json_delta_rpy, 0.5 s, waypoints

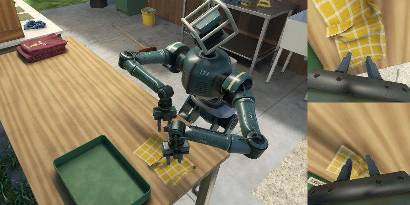R 360 41 69, 12 13 -99, -87 49 -4, 39. L 461 223 69, -3 -4 -100, -87 49 1, 41. Base. Camera 947 667 926, -50 -60 -62, -77 63 0

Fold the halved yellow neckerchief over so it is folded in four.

{"right": {"position": {"x": 27.7, "y": -34.3, "z": -16.7}, "rotation": {"roll": -8.0, "pitch": 6.1, "yaw": 28.7}}, "left": {"position": {"x": -81.9, "y": 34.0, "z": -18.4}, "rotation": {"roll": 2.7, "pitch": -2.1, "yaw": 29.6}}, "base": {"forward": -0.1, "left": 0.1, "turn_left": 0.0}}
